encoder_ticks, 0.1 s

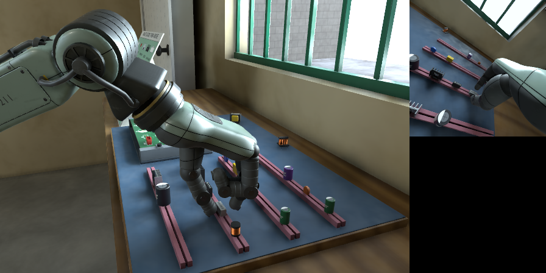R joints 23 13 99 16 -73 -21, 647 -157 47, 8 1 -100, 100 -1 8, 7, tips 19 37 149, 21 75 150, 8 52 89, -13 48 80. Torso joints 696. Base. Camera 551 -527 291, 18 92 -35, 98 -19 -2
2305,2199,3170,2225,1215,1808,7,19,37,149,21,75,150,8,52,89,-13,48,80,696,0,0,2048

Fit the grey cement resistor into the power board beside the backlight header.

2305,2198,3168,2225,1218,1807,5,19,38,149,21,73,150,8,52,90,-13,48,80,696,0,0,2048
